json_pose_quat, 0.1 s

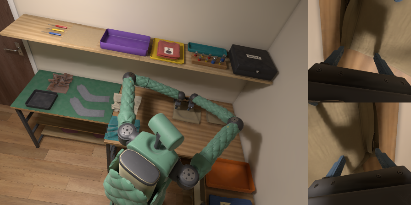R 909 105 57, 32 18 -93, 81 45 37, 84. L 839 216 57, 33 18 -93, -81 -46 -37, 84. Base. Camera -556 -218 1547, 61 30 -73, 57 -81 15
{"right": {"position": [0.909, 0.105, 0.057], "rotation": [0.095, 0.496, 0.847, 0.165], "gripper": 0.084}, "left": {"position": [0.839, 0.216, 0.057], "rotation": [0.162, -0.848, 0.494, -0.098], "gripper": 0.084}, "base": [0.000, 0.000, 0.000]}

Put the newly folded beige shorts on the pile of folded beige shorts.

{"right": {"position": [0.909, 0.104, 0.060]}, "left": {"position": [0.839, 0.216, 0.059]}}
